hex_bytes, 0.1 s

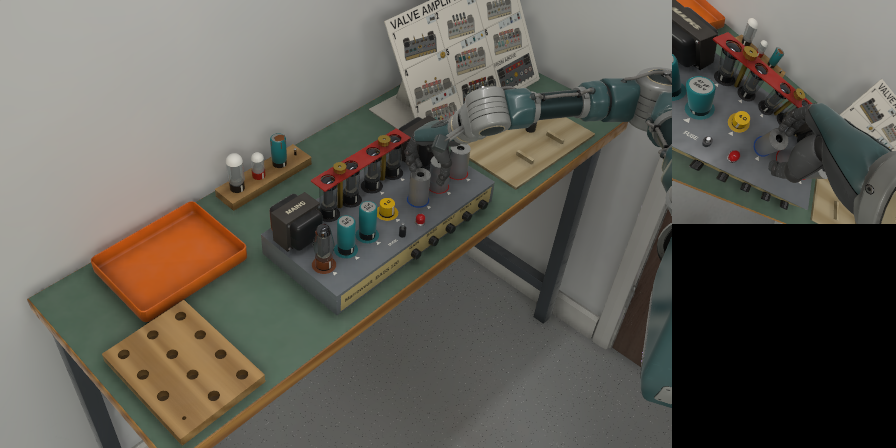R 180 1028 1188, 0 100 0, -69 0 72, 49, tips 15 15 124, 24 79 125, 6 79 126, -10 40 61, -22 40 56. Base. Camera 1175, 0 70 71, 100 0 0

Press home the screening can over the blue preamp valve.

8017C580F7FE7ED8007BE8008008008008008008008008008017FE814800800800800800800
